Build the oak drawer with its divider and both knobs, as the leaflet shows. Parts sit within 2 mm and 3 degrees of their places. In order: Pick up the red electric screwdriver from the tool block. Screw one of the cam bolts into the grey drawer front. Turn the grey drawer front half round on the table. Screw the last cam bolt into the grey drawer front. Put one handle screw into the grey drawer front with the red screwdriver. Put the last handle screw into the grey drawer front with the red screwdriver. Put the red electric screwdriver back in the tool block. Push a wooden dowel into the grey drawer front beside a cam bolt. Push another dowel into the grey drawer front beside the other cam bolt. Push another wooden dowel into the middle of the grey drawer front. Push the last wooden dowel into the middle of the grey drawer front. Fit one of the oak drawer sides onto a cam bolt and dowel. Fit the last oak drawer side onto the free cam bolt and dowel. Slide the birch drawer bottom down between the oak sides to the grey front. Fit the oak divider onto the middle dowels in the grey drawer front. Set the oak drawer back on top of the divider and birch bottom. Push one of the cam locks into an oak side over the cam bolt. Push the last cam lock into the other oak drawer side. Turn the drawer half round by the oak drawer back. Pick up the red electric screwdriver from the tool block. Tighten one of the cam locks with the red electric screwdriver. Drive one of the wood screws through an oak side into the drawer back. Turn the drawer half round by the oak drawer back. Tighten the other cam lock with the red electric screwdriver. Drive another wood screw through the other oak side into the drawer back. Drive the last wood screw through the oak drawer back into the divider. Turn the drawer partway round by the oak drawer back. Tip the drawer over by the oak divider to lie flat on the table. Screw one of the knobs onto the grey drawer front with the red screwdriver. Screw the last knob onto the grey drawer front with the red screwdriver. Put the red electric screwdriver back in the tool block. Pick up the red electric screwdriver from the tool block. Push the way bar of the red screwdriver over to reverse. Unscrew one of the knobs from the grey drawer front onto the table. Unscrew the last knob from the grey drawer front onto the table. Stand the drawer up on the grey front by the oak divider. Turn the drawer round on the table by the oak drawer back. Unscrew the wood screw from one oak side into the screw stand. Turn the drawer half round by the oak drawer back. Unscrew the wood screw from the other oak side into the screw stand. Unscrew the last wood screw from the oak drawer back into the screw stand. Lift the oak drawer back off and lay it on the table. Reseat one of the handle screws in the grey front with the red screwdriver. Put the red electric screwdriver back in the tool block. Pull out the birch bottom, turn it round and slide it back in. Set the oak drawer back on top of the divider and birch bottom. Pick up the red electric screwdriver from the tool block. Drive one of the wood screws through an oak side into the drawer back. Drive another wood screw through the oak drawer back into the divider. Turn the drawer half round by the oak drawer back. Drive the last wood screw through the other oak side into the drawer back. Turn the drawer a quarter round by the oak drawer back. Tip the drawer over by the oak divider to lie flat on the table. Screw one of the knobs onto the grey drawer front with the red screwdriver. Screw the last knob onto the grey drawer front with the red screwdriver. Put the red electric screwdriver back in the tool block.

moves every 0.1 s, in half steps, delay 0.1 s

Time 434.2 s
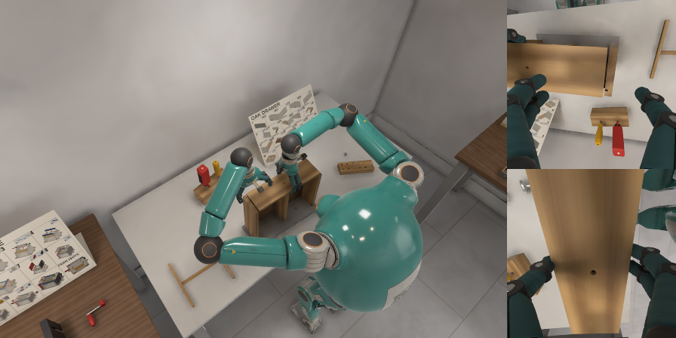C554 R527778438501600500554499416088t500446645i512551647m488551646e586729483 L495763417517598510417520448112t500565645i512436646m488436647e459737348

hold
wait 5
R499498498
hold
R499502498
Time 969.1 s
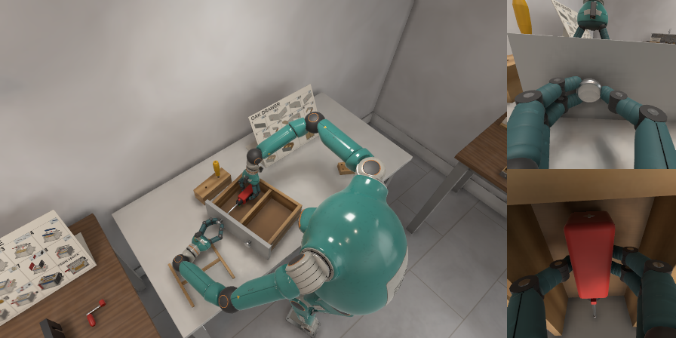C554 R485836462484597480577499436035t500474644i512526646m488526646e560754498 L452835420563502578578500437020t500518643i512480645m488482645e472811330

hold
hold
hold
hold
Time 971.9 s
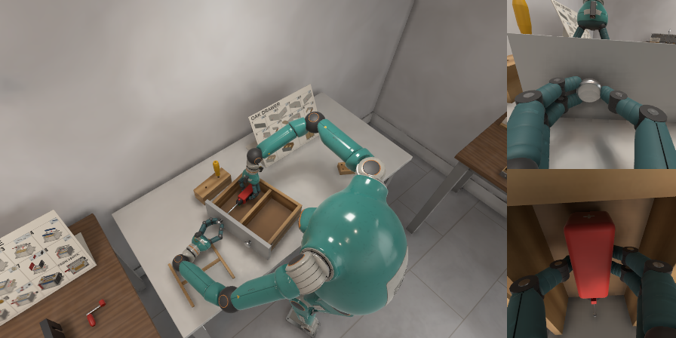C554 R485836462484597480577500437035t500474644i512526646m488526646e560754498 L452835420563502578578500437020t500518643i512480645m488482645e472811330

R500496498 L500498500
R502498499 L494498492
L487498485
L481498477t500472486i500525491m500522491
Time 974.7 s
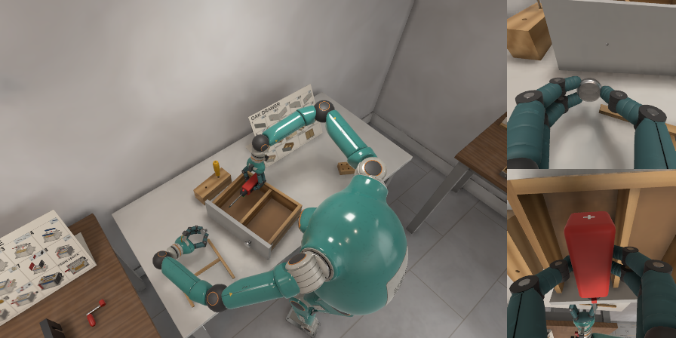C554 R491812460483596479578500437035t500474644i512526646m488526646e569739501 L435837410557543570577500437020t500518644i512479646m488482646e461795327

R581490437e524470502 L447508490449500542500
R579518436 L447508492449500542500
R573540443500500498500 L448508492452500540500
R563550451 L450506494454500540500
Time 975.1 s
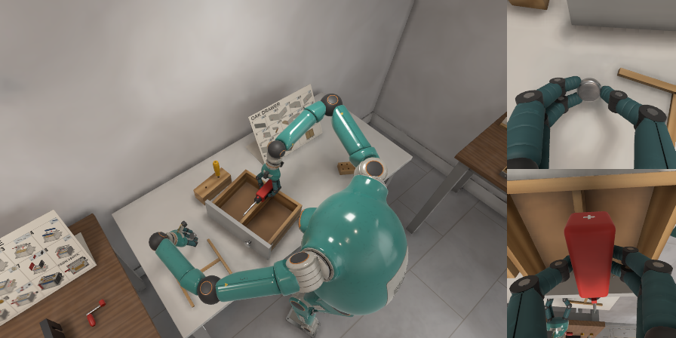C554 R507807447484597481578501437035t500474644i512526646m488526646e575733502 L423839407538580546578500437020t500518644i512479646m488482646e456782332

R545544465 L452508495454500539500
R528528478 L454506495454500537500t500475487i500523491m500519492
R512510491 L466504496465500529500t500472485i500525490m500522491
R505502497 L478504497479500518500t500469482i500528488m500525489
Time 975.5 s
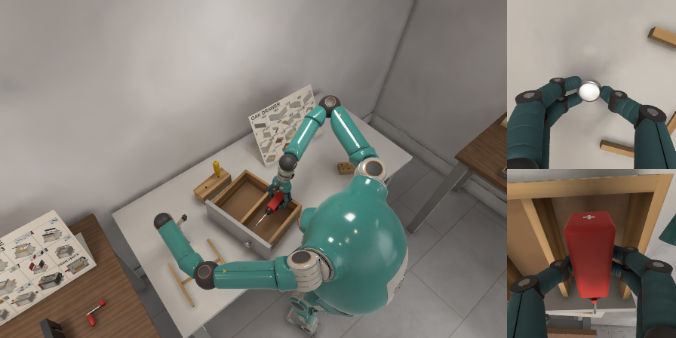C554 R519817438484597481577500437035t500474644i512526646m488526646e573736503 L410842405508599510578500437020t500518644i512480646m488482646e454776342

L490502498490500508500t500469483
Lt500475488i500523491m500520492
Lt500477489i500521492m500518493
hold
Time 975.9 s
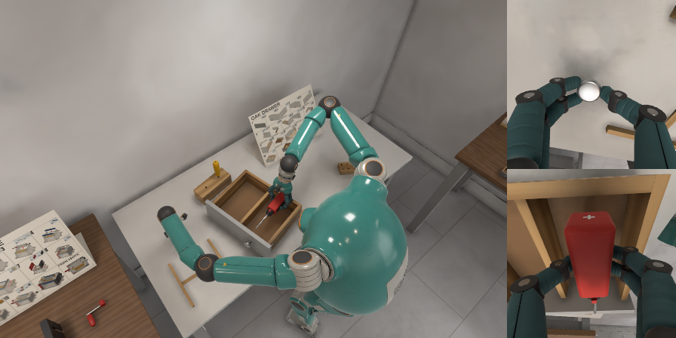C554 R520818437484597481578500437035t500474644i512526646m488526646e573736503 L407842404500600500577500437020t500518644i512480646m488482646e455775347

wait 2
L500502500
L500506500
L500508500
L500510500
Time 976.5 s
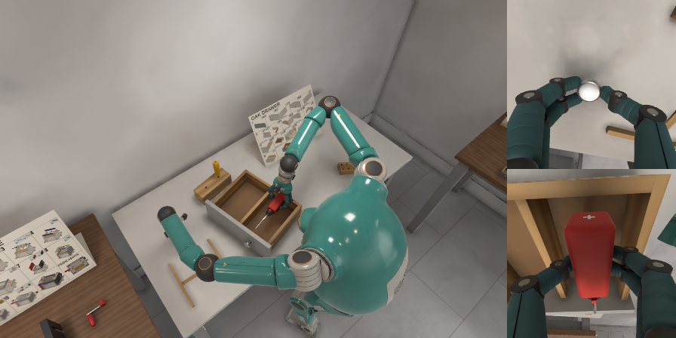C554 R520818437485597481578500437035t500474644i512526646m488526646e573736503 L407842404500600500577500437020t500518644i512479646m488482646e455775347

L500510500
L500510500
L500508500
L500508500
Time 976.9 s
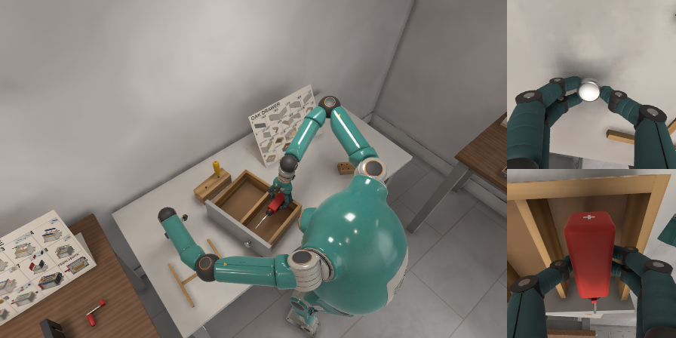C554 R520818437485597481578500437035t500474644i512526646m488526646e573736503 L407845404500600500577500437020t500518644i512479646m488482646e455776347

L500500500t500474487i500524490m500521491
Lt500472485i500526489m500522490
hold
Lt500472486m500522491
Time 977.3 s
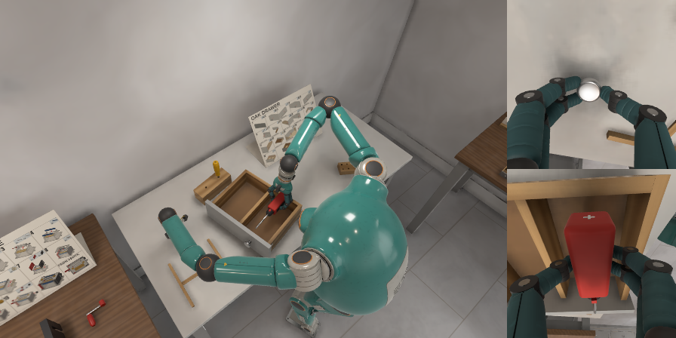C554 R520818437485597481578500437035t500474644i512526646m488526646e573736503 L407845404500600500577500437020t500518644i512480646m488482646e455776347

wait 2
Lt500477489i500521492m500518493
Lt500491497i500508498m500507498
Lt500501500i500499500m500499500
Lt500502500i500498500m500498500
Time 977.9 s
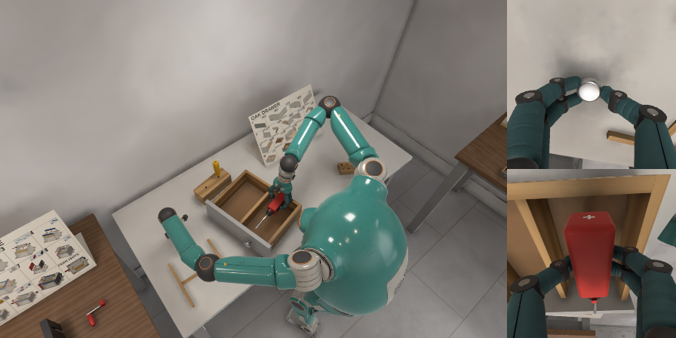C554 R520818437485597481578500437035t500474644i512526646m488526646e573736503 L407845404500600500577500437021t500518644i512479646m488481646e455776347

Lt500502500i500497500m500497500
Lt500503500i500496500m500496500
Lt500511500i500490500m500489500
Lt500511501i500492500
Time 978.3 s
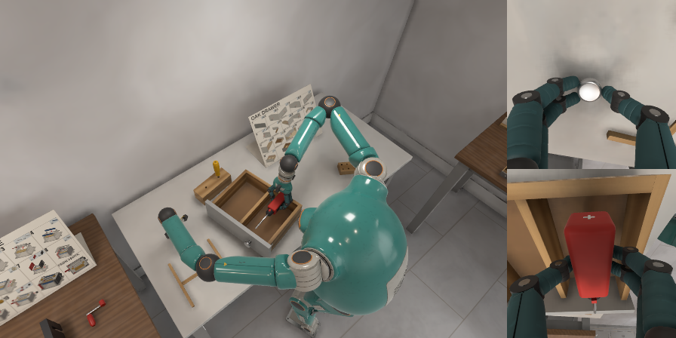C554 R520818437485597481578500437035t500474644i512526646m488526646e573736503 L407845404500600500577500437028t500522644i512476646m488478646e455776347

hold
hold
hold
hold
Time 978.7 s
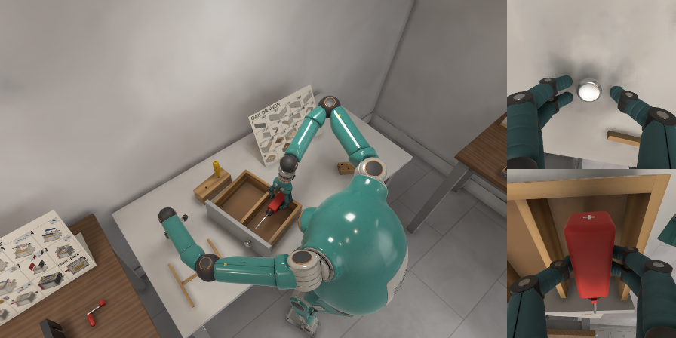C554 R520818437485597481578500437035t500474644i512526646m488526646e573736503 L407845404500600500577500437047t500532645i512468646m488468646e455776347

L500492500
L500484498
L502470499t500496500i500503500m500503500
L506460499502500499500t500500501i500501500m500500501
L525460500512500493500t500495499i500504499m500503500
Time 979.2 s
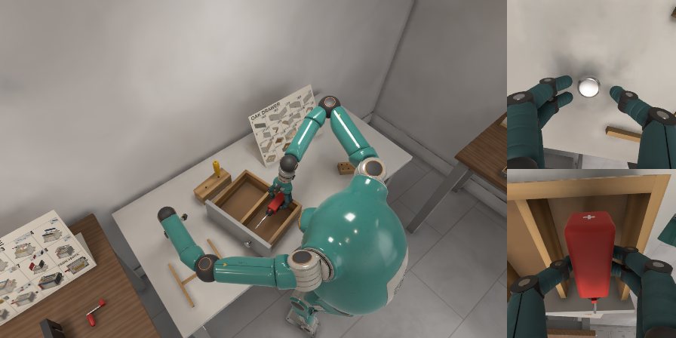C554 R520818437485597481578500437035t500474644i512526646m488526646e573736503 L407842404500600500577500437046t500532645i512468646m488468646e454775346

L548468497521500482500t500502500i500499500m500500501
L578478494531500472500i500499500
L598480492541500464500m500499500
L609482489548500460500
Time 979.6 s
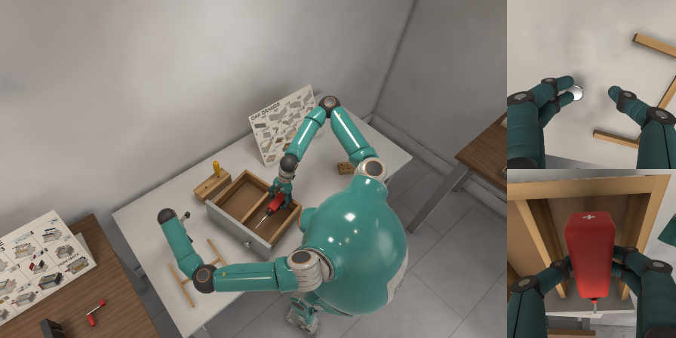C554 R520818438485597481578500437035t500474644i512526646m488526646e573736503 L418835404511598515577501437044t500531645i512470646m488469647e454774334

L612484487551500458500e529524392
L610488485549500458500e536526400
L607492482549500458500
L602500477549500458500
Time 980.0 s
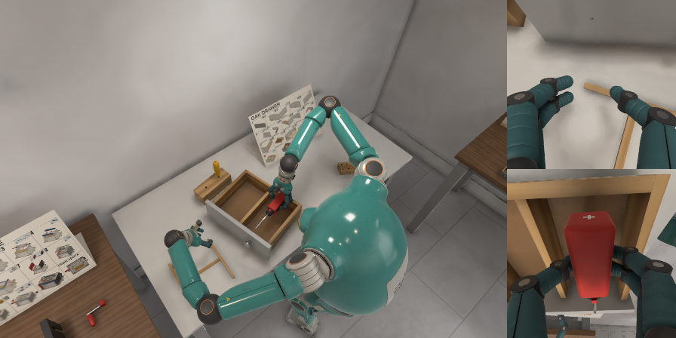C554 R520818437484597481578500437035t500474644i512526646m488526646e573736503 L442831402537580547578501437046t500532645i512469646m488469647e460779311

L597502471551500458500
L592510466548500460500
L587516461548502460500
L577520459546502461500
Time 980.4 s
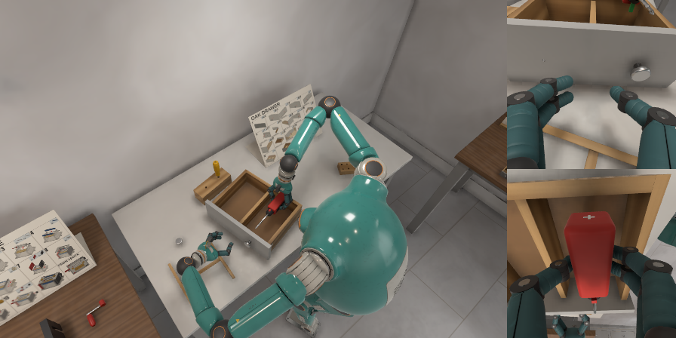C554 R520818437484597481578500437035t500474644i512526646m488526646e573736503 L463830396556545569578500437046t500532645i512469646m488469647e472790295

L569520459541500464500
L549516468531500474500e561562486
L530510478520500484500e544546496
L514506491e522524501
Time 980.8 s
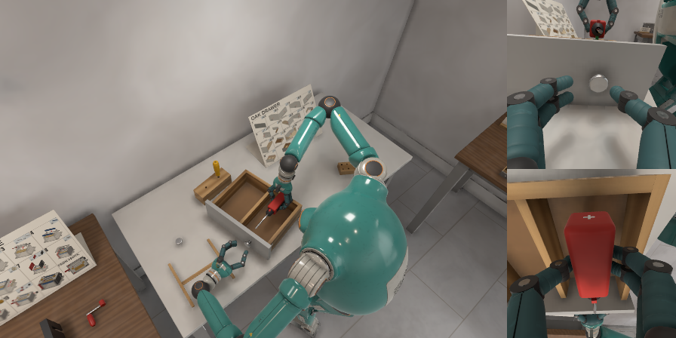C554 R520818437485597481578500437035t500474644i512526646m488526646e573736503 L477833388563508577578500437046t500532645i512469646m488469647e486805288

L505502497503502497500
hold
hold
L506502508
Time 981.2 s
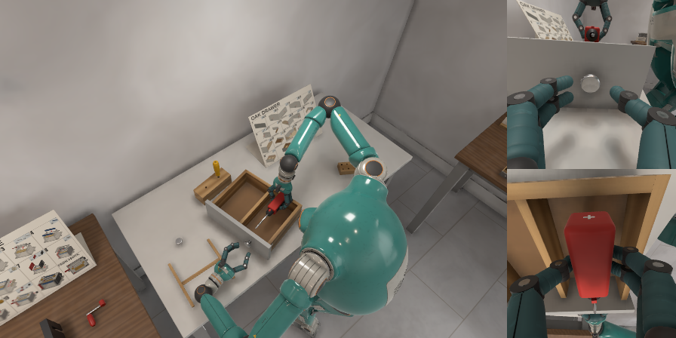C554 R520818437485597481578500437035t500474644i512526646m488526646e573736503 L479834387563502577577500437046t500532645i512469646m488469647e489809288

L513504515t500493499i500505499m500505499
L516506520t500498500i500502500m500502500
L517506523498498501500t500491498i500507499m500508499
L517506523t500501501i500499501m500499501
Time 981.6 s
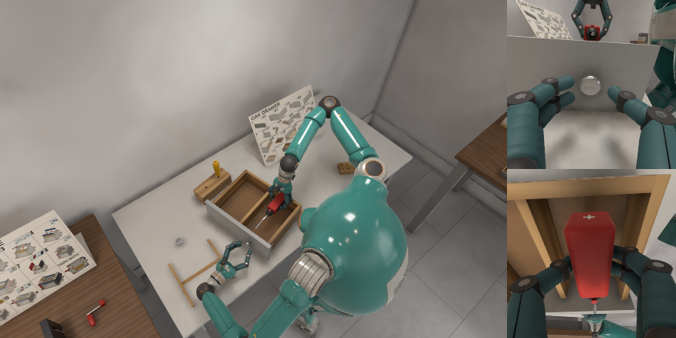C554 R520818437485597481578500437035t500474644i512526646m488526646e573736503 L481834389564502577577500436040t500529645i512472646m488472646e490810289

L514504518t500502501
L508502510
Li500499500m500499500
hold
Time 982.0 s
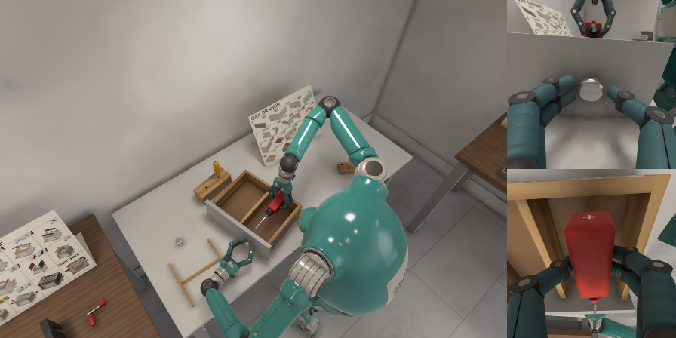C554 R520818437485597481578500437035t500474644i512526646m488526646e573736503 L484835393563503578578500437041t500529646i512471647m488471647e490811290

hold
L500498498t500497499i500502499m500503499
L503498497t500489497i500508498m500509498
Lt500492500i500507500m500508500
Lt500490501i500510501m500511501
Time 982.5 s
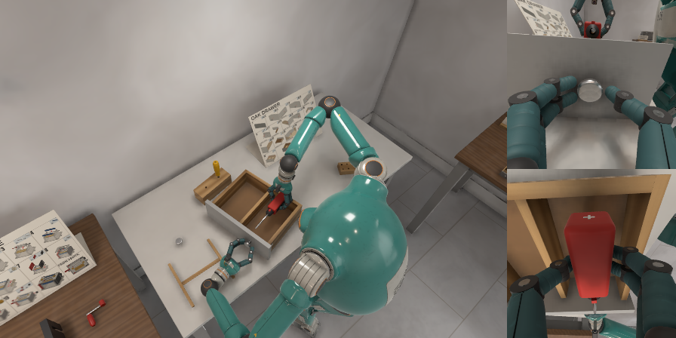C554 R520818437485597481578500437035t500474644i512526646m488526646e573736503 L484835393563503578578500437035t500526645i512474646m488474646e491811290

Lt500493501i500509501m500509501
Lt500499500i500501500m500502500
Lt500484493i500511496m500512495
Lt500471484i500521490m500522489
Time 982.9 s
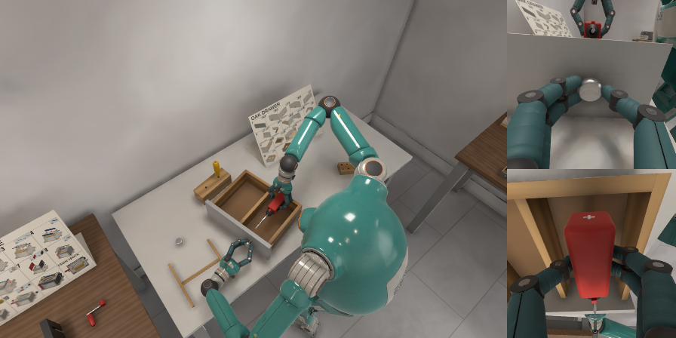C554 R520818437485597481578500437035t500474644i512526646m488526646e573736503 L484835393563503578578500437024t500521646i512479647m488480648e491811290

Lt500464478i500527487m500528486
Lt500466479
Rt500542476i500464484m500463482 Lt500465479i500528487m500529486
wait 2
R500508500
R500520500
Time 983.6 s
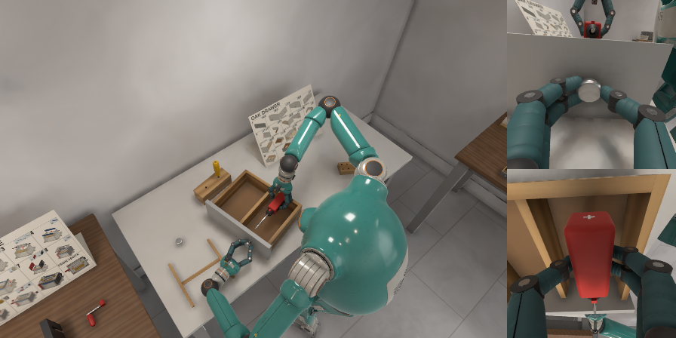C554 R520818437485597481578500437035t500474644i512526646m488526646e573736503 L485835393563503578578500437020t500518644i512480646m488481646e491811290

R502538500
R502550500498500501500
R502558500
R501556502
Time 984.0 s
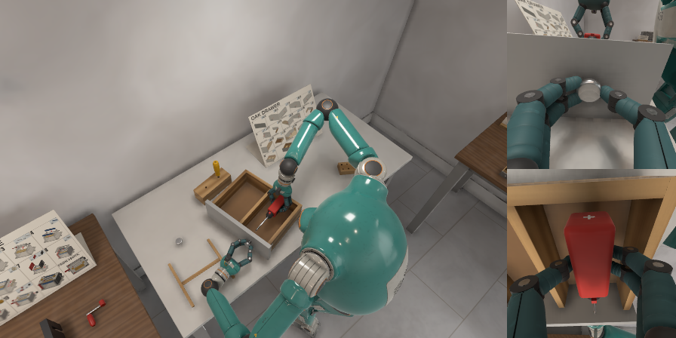C554 R520825438484597481578500437035t500474644i512526646m488526646e572741503 L485835393563503578578500437020t500518644i512480646m488481646e491811290

R501544502500500502500e492526500
R500528500
hold
R500500500
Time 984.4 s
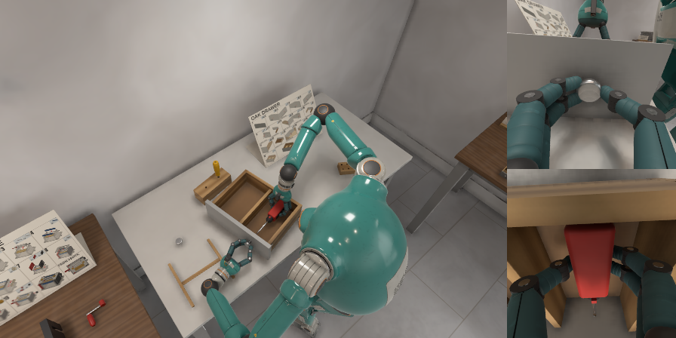C554 R520836438484597480578500437035t500474644i512526646m488526646e570748504 L485835393563503578578500437020t500518644i512480646m488481646e491811290

hold
hold
R497498495
R494500492
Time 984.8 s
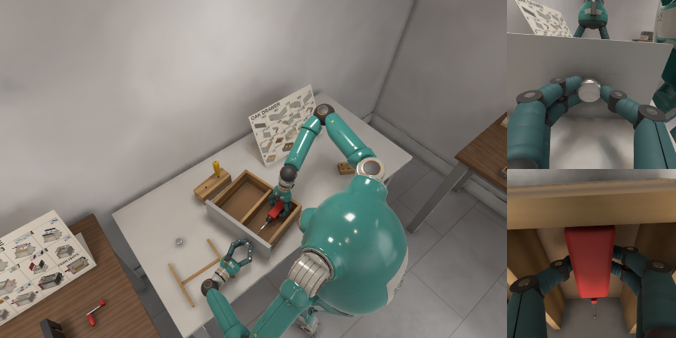C554 R520836438483597480578500437035t500474644i512526646m488526646e570748504 L485835393563503578578500437020t500518644i512480646m488481646e491811290

R493500494
hold
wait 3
R499498498
R497498495
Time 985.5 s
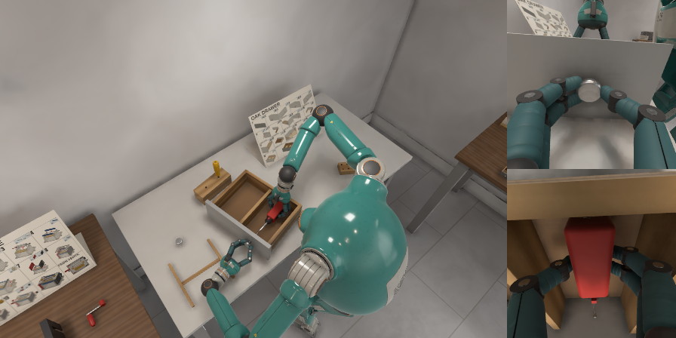C554 R519836437483597480578500437035t500474644i512526646m488526646e569748503 L485835393563503578578500437020t500518644i512480646m488481646e491811290

R495498495
R495496495
R495496495
R495498495
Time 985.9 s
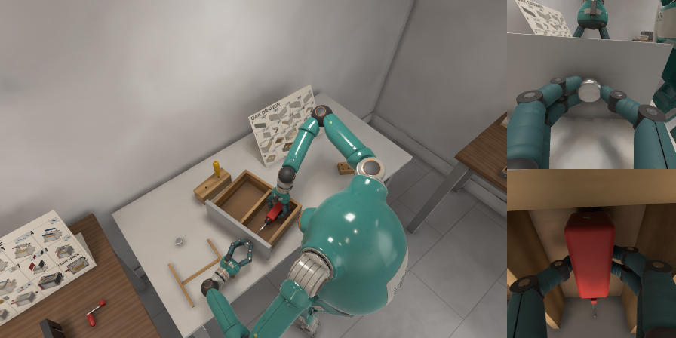C554 R518836436484597480578500437035t500474644i512526646m488526646e568749502 L485835393563503578578500437020t500518644i512480646m488481646e491811290

R495500495
R497498493
R500498500 L500500500
hold
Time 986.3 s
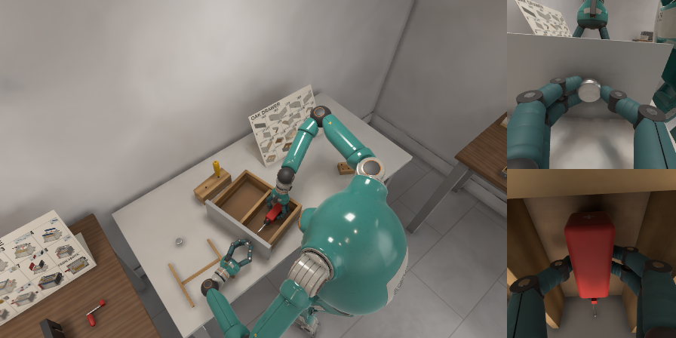C554 R518836435484597480577500437035t500474644i512526646m488526646e566749502 L484835393563503578578500437020t500518644i512480646m488481646e491811290

hold
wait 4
R499498496
R496498491
R493496488
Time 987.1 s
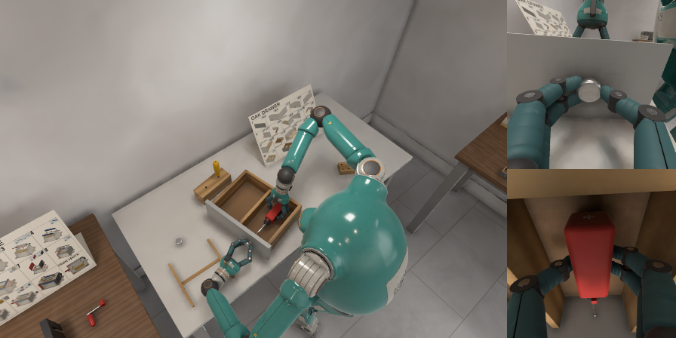C554 R518836435484597480578500437035t500474644i512526646m488526646e566749502 L485835393563503578578500437020t500518644i512480646m488481646e491811290

R489496487
hold
R491494488
R493494488
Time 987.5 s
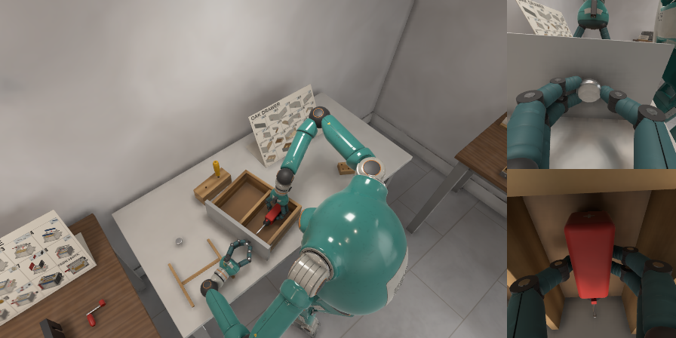C554 R517836434484597481577500437035t500474644i512526646m488526646e565749501 L484835393563503578578500437020t500518644i512480646m488481646e491811290

R490496489
R489496487
hold
R489492487 Lt500466481i500529487
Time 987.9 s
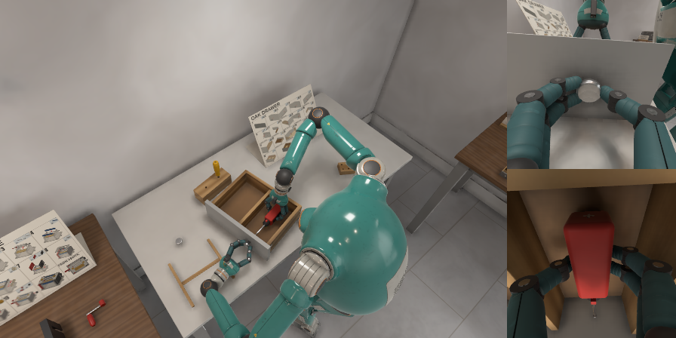C554 R517837434485597481577499437035t500474645i512526646m488526646e564750501 L484835392563503578578500437020t500518644i512480646m488481646e490811289

R489492487t500543475m500465485
R489492485
R487494485
hold
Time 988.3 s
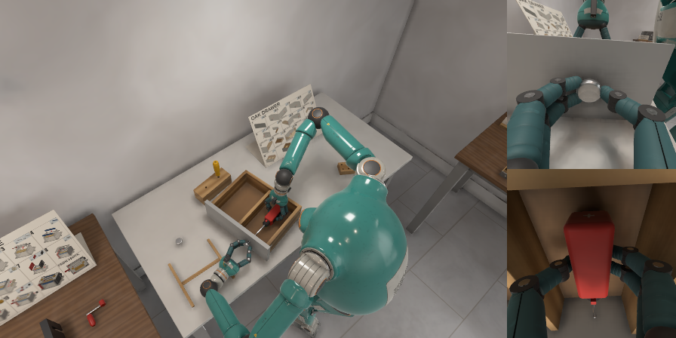C554 R516836434485597481577499436035t500474644i512526646m488526646e564750500 L484835392563504578578500437020t500518644i512480646m488481646e490811289

hold
R489492485
R489492485497498503500
hold
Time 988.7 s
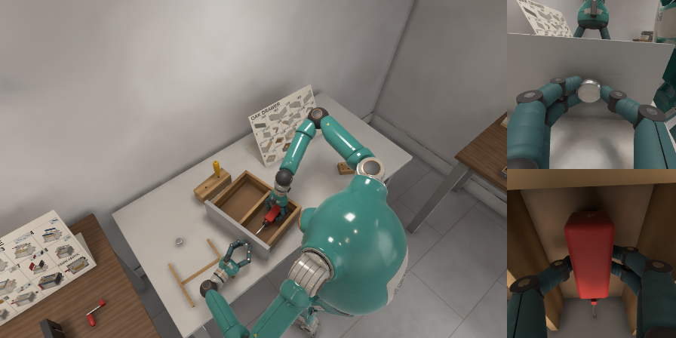C554 R516837433485597481577500436035t500474644i512526646m488526646e564750500 L483835392563504578578500437020t500518644i512480646m488481646e490811289

hold
hold
hold
R493494488
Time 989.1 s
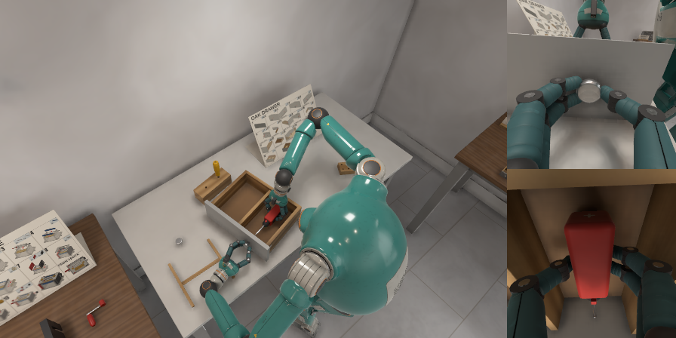C554 R516836433485597481577500437035t500474644i512526646m488526646e564750500 L483835392562504578578500438020t500518644i512480646m488481646e490811289

hold
R492494490
hold
R494494490
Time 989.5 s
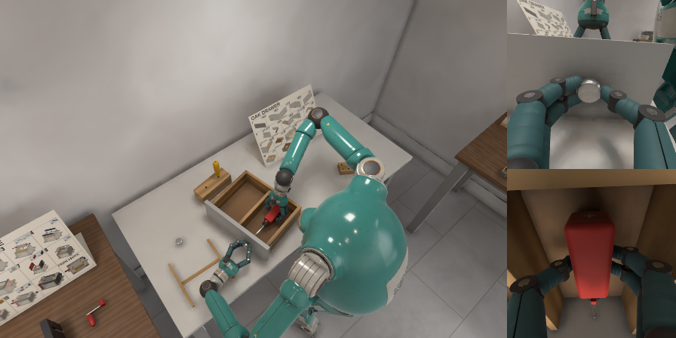C554 R516836433485597481577500437035t500474644i512526646m488526646e564750500 L483835392562504578578500438020t500518644i512480646m488481646e490811289

hold
hold
hold
R492494490
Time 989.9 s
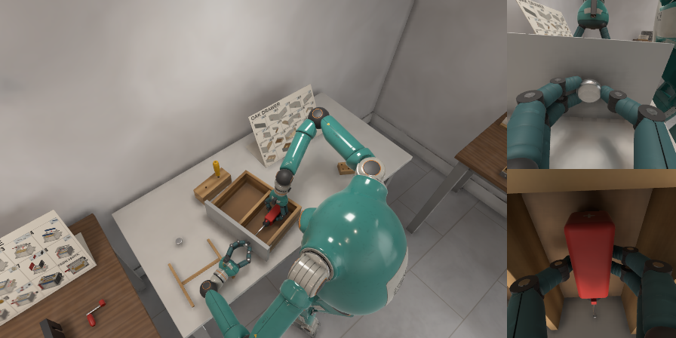C554 R516836433485597481577500437035t500474644i512526646m488526646e564750501 L483835392563504578578500437020t500518644i512480646m488481646e491811289

hold
R492494492
hold
hold
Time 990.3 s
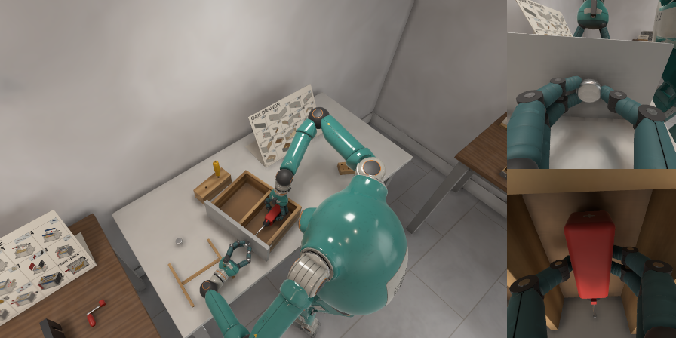C554 R516836434485597481578500437035t500474644i512526646m488526646e564750501 L483835392563503578578500437020t500518644i512480646m488481646e490811289

R494494490
hold
hold
hold
